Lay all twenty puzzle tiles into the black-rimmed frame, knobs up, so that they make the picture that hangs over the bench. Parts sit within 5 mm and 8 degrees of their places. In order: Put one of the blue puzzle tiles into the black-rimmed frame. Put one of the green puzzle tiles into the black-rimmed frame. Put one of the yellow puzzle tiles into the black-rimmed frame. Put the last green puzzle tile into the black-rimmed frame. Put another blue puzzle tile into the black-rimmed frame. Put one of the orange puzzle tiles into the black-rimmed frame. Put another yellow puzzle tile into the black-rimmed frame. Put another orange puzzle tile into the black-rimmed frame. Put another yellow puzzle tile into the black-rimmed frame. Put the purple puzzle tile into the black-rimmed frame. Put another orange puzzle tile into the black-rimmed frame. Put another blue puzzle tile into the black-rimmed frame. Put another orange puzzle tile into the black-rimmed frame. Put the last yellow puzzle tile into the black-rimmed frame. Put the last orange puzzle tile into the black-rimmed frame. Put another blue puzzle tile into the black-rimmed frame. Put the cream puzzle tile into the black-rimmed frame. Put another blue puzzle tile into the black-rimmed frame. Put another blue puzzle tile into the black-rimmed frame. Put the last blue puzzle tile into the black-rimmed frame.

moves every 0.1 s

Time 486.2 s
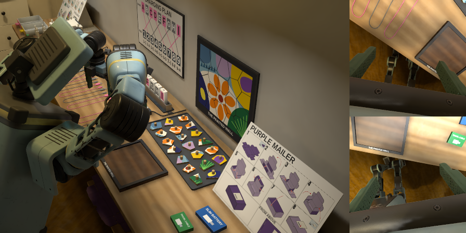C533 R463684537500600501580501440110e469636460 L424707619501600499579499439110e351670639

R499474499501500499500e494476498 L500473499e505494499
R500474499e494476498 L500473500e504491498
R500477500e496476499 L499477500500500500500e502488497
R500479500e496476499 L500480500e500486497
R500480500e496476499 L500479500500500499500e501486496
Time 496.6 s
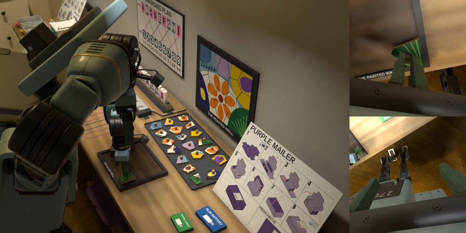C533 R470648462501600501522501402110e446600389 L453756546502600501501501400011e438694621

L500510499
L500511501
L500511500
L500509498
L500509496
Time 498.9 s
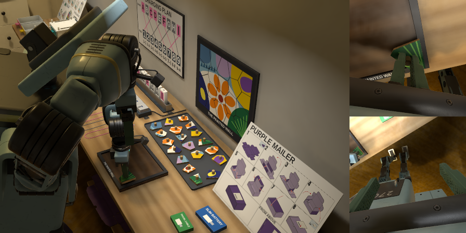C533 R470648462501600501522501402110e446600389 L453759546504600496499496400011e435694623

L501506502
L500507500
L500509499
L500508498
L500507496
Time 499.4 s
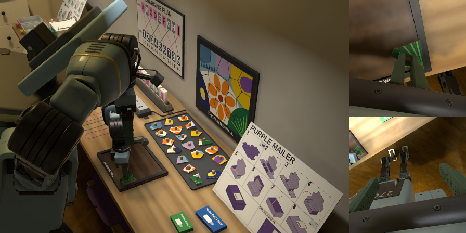C533 R470647462501600501522501402110e446600389 L454761546505600494498494400011e433695624

L499508495
L498508495
hold
hold
L498502496
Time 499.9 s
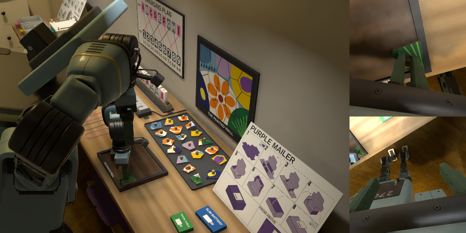C533 R470648463501600501522501402110e446600389 L454762546506600494498494400011e433695624

L497497496
L498492498
L500489500
L500492500
hold
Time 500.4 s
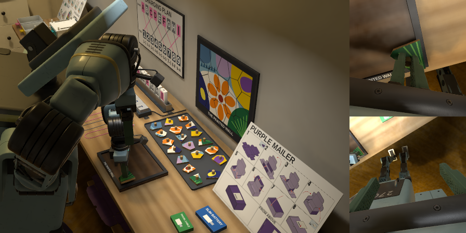C533 R470648462501600501522501402110e446600389 L453758545505600494498494400011e434695624

hold
hold
L502503502500500501500
L503505503499500502500
L502505502
L500505501
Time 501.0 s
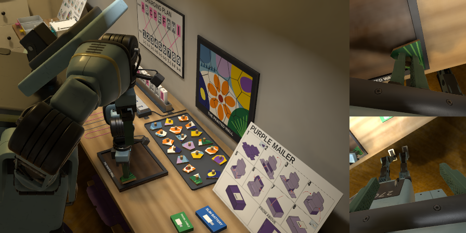C533 R470648462501600501522501402110e446600389 L454759546503600493498493400011e434694624

L499508500
L500510500
L500507498
L500507496
L499508496
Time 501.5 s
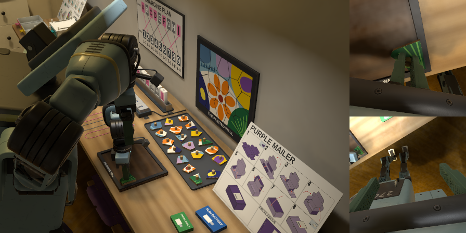C533 R470648463501600501522501402110e446600389 L454762546504600493498493400011e433696624

L498509496
hold
L498509496501500501500
hold
hold
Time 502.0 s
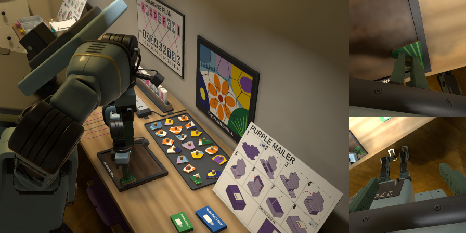C533 R470648463501600501522501402110e446600389 L454762546504600493498493400011e433696624

L498504496
L498499496
L498494496e506496497
L500490498
L500492500
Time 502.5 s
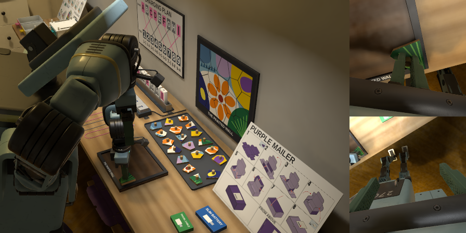C533 R470647462501600501522501402110e446600389 L453759545503600494498494400011e435695623

hold
hold
hold
L502502501
L503505503
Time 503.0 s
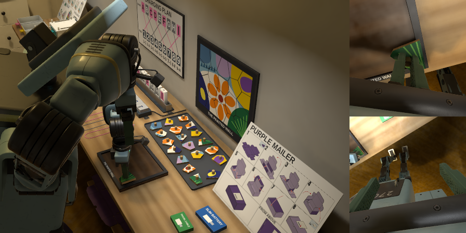C533 R470648462501600501522501402110e446600389 L454759545503600494498494400011e434694623

L502505503
L500504501
L500506500
L500509500
L500507498
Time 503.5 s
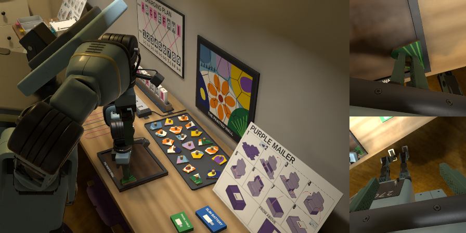C533 R470647462501600501522501402110e446600389 L454762546504600493498493400011e433695624

L500507496
L499508496
L498509496
L498510496
hold
hold
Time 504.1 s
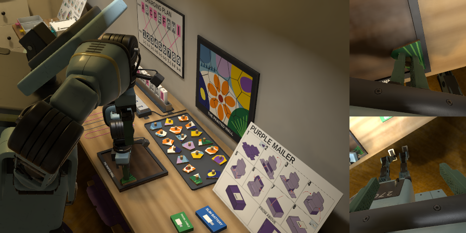C533 R470648463501600501522501402110e446600389 L454762546504600493498493400011e433695624

L498505496
L498500496
L498495496
L499491498
L499492500
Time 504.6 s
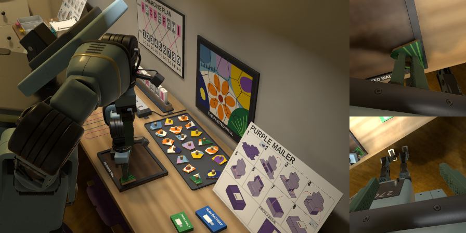C533 R470648462501600501522501402110e446600389 L453760545503600494498494400011e434695623

L500497500
hold
hold
L501503502500501500500
L501505505
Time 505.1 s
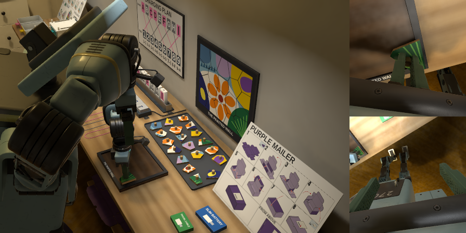C533 R470648462501600501522501402110e446600389 L454760545503600494497494400011e434695623

L501505504
L500504501
L500506500
L500508500
L500507498
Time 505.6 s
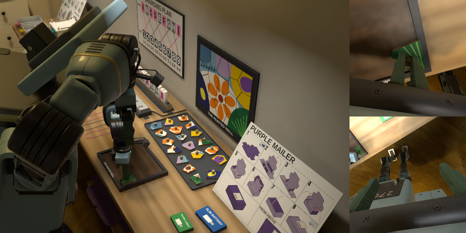C533 R470647462501600501522501402110e446600389 L454762546504600493497493400011e433695624

L500508496500500501500
L499509496
L498510496
hold
hold
L498505496
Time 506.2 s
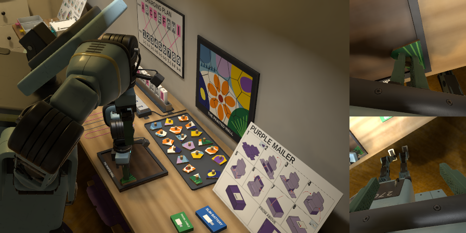C533 R470648463501600501522501402110e446600389 L454762546504600493497493400011e433696624

L498500495e506499497
L498495496
L499491498
L499492500
hold
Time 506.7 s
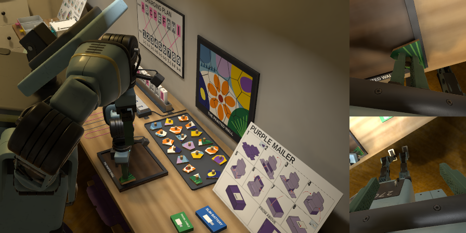C533 R470648462501600501522501402110e446600389 L453759545503600493497493400011e435694623

hold
hold
L502503501500501500500
L502505503
L501504503
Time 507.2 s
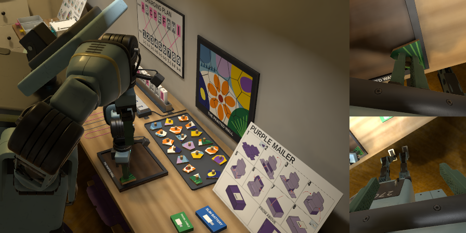C533 R470648462501600501522501402110e446600389 L454760545503600493496493400011e434694624

L500504501
L500507500
L500509499
L500507498
L500508496500500500500
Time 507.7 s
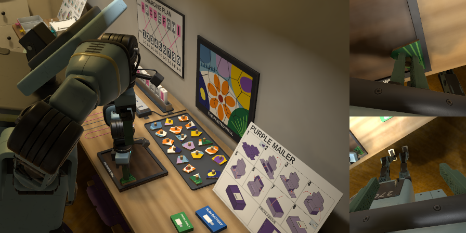C533 R470648463501600501522501402110e446600389 L454762546503600493496493400011e433695624

L499509496
L498510496
hold
hold
L498506496
L498501495
